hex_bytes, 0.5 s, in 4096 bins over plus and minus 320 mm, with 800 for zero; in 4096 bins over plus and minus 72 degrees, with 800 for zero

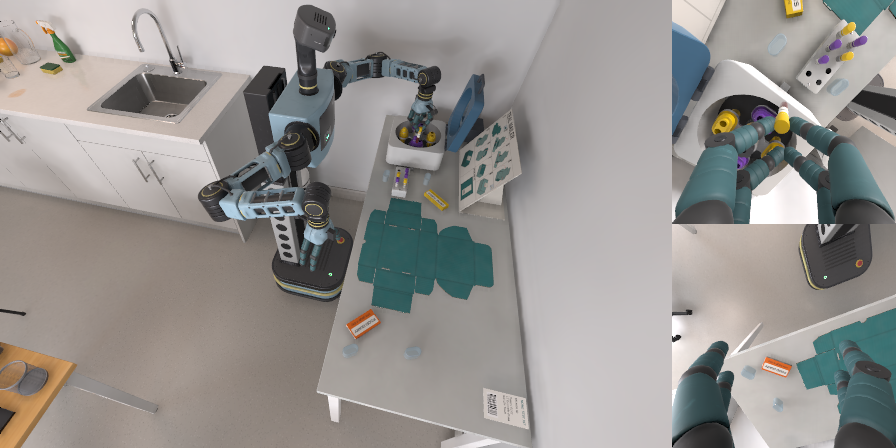R -52 823 545, 0 100 0, 56 0 83, 112, tips 19 -66 131, 19 66 131, -19 66 131, -19 -66 131. L 352 865 1215, -1 100 -1, -92 -1 -40, 10, tips 19 11 131, 19 -15 131, -19 -5 130, -19 6 130. Base. Camera 1094, -1 79 61, 100 1 0

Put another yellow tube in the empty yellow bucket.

8018027FF8008008000008008008008008008008008008008008008006B75787FF804805862FFF800800800800800800800800800800800800800800800
